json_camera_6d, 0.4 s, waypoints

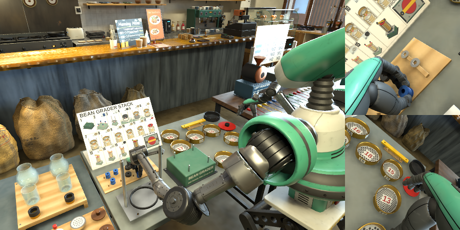R 408 13 1245, -1 89 45, -56 -38 73, 96, tips 15 -12 123, 21 106 124, 4 106 125, -13 107 122, -28 104 102. L -163 283 1113, -2 89 45, 33 43 -84, 15, tips 15 -32 124, 23 -60 125, 6 -63 125, -10 -40 61, -21 -39 55. Base. Camera 790, 1 -89 -45
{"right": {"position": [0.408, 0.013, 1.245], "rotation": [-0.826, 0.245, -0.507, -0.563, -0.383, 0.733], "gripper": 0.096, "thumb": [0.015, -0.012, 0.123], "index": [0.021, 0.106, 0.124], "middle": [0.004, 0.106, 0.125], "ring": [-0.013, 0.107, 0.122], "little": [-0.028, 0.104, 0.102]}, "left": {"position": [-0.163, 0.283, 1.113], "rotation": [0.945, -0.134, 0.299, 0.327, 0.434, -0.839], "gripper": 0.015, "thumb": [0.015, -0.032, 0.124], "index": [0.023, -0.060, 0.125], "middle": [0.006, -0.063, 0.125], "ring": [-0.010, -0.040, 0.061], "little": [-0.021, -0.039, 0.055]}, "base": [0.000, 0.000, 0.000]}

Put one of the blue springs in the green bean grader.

{"right": {"position": [0.409, 0.013, 1.245], "rotation": [-0.826, 0.245, -0.507, -0.563, -0.383, 0.732], "gripper": 0.096, "thumb": [0.015, -0.012, 0.123], "index": [0.021, 0.106, 0.124], "middle": [0.004, 0.106, 0.125], "ring": [-0.013, 0.107, 0.122], "little": [-0.028, 0.104, 0.102]}, "left": {"position": [-0.163, 0.263, 1.105], "rotation": [0.948, -0.131, 0.291, 0.319, 0.434, -0.842], "gripper": 0.000, "thumb": [0.017, -0.048, 0.119], "index": [0.022, -0.051, 0.122], "middle": [0.006, -0.055, 0.122], "ring": [-0.010, -0.040, 0.058], "little": [-0.021, -0.040, 0.053]}, "base": [0.000, 0.000, 0.000]}
